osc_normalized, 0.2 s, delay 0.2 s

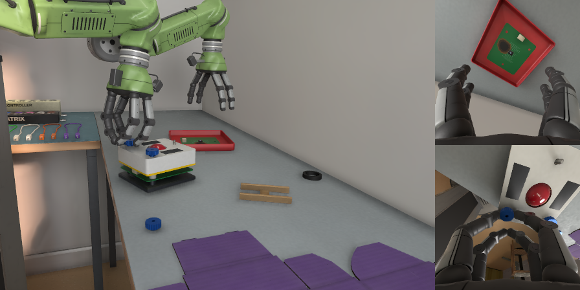R 286 75 92, -6 -20 -98, 96 -28 0, 21, tips 19 -19 146, 18 18 147, -18 5 147, -18 -7 146. L 367 453 127, 0 0 -100, -85 53 0, 126, tips 18 73 147, 18 -73 147, -18 -73 147, -18 73 147. Base. Camera 632 -545 270, -22 94 -26, 97 24 4

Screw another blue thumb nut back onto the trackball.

[-0.033, 0.027, -0.005, 0.001, 0.000, -0.680, 0.92, 0.000, 0.009, -0.002, 0.000, -0.014, -0.003, 0.000, -0.010, 0.002, 0.000, 0.016, 0.000, 0.000, 0.000, 0.000, 0.000, 0.000, 0.000, -1.00, 0.000, 0.000, 0.000, 0.000, 0.000, 0.000, 0.000, 0.000, 0.000, 0.000, 0.000, 0.000, 0.000, 0.000, 0.000]
